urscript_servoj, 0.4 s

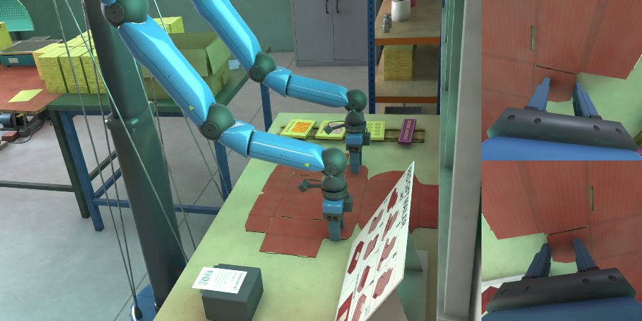R joints -3 25 51 4 -76 1, 569 -180 17, -1 6 -100, -1 100 6, 45. L joints -2 25 52 4 -77 1, 569 185 17, 0 -7 -100, 0 100 -7, 46. Torso joints 799. Base. Camera 819 -1398 925, -34 82 -47, 94 32 -12
servoj([-0.0442, 0.4445, 0.8881, 0.0661, -1.3349, 0.0231]) # right
rq_move(132) # right
servoj([-0.0296, 0.4389, 0.8991, 0.0742, -1.3365, 0.0130]) # left
rq_move(131) # left
set_torso([0.799])
set_base([0.000, 0.000, 0.0000])

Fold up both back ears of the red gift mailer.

servoj([-0.0147, 0.4214, 0.9938, 0.1723, -1.4221, -0.0182]) # right
rq_move(137) # right
servoj([-0.0010, 0.4142, 1.0055, 0.1785, -1.4219, -0.0226]) # left
rq_move(136) # left
